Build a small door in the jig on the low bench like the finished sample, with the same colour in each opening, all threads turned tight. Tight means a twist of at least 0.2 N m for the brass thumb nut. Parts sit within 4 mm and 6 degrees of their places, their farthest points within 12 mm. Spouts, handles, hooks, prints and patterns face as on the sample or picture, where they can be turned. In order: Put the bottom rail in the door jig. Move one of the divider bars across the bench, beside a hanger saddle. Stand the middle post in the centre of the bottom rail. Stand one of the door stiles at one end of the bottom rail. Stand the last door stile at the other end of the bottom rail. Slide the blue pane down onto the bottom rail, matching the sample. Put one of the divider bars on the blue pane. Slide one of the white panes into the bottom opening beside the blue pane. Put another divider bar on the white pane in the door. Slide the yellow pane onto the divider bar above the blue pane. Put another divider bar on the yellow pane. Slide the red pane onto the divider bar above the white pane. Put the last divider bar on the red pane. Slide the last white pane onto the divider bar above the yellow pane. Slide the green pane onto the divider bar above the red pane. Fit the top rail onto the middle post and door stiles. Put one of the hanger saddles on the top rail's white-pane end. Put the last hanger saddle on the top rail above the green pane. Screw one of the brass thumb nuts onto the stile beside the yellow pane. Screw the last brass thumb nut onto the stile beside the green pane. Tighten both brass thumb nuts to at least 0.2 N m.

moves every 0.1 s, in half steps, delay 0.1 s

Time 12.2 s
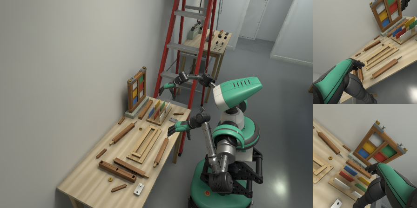C538 R535731570500600501408499538096t515488623i521606624m504606625r487607622l472604602e616717613 L548720458500600500592500461096t515512623i521394624m504394625r487393622l472396602e593727387

hold
E495510
E484536
E470568
E459594
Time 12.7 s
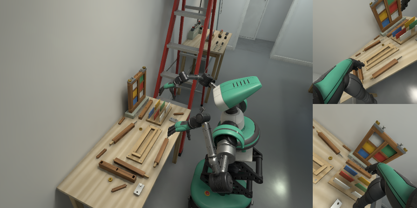C538 R535731570500600501408499538096t515488623i521606624m504606625r487607622l472604602e616717613 L548720458500600500592500461096t515512623i521394624m504394625r487393622l472396602e593727387

E455603
E460591
E473560
hold
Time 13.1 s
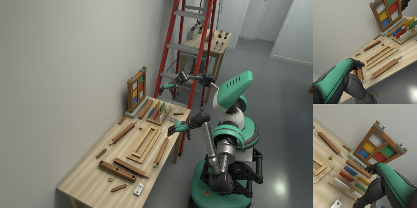C538 R535731570500600501408499538096t515488623i521606624m504606625r487607622l472604602e616717613 L548720458500600500592500461096t515512623i521394624m504394625r487393622l472396602e593727387

hold
hold
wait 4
Lr500501500
Li501500500m501500500r500518501l500505503
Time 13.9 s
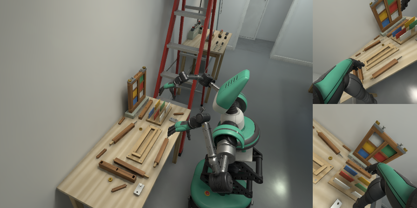C538 R535731570500600501408499538096t515488623i521606624m504606625r487607622l472604602e616717613 L548720458500600500592500461096t515512623i521394624m504394625r487393622l472396602e593727387

Li502500500r500547490l503533506
Lm502500500r502563461l507560489
Li502500500r503546449l507558460
Lr502520460l503531454
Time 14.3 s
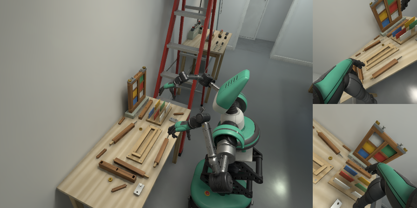C538 R535731570500600501408499538096t515488623i521606624m504606625r487607622l472604602e616717613 L548720458500600500592500461096t515512623i523394624m506394625r489458588l478455593e593727387

Ll501506468
Ll501499491
Lr500500495l500500496
Rr500499500 Ll500500498
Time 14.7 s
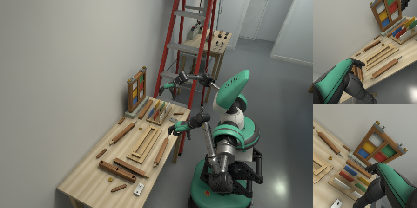C538 R535731570500600501408499538096t515488623i521606624m504606625r487607622l472604602e616717613 L548720458500600500592500461096t515512623i524395624m506394625r490460570l479461562e593727387

Ri501500500m501500500r500482501l500495503 Lr500499496l500500498
Ri502500500r501452490l503467506
Rm502500500r502437461l507440489 Lr500500499
Rr502455449l507442460
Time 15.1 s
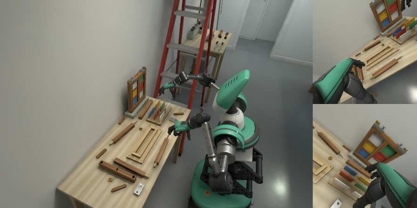C538 R535731570500600501408499538096t515488623i522605624m505606625r488573619l474584609e616717613 L548720458500600500592500461096t515512623i524395624m506394625r490460566l479461560e593727387

Ri501500500r502481459l502469454
Rr501497482l501494468
Rr500499496l501501491
R500498500r500500495l501500496 L500498500
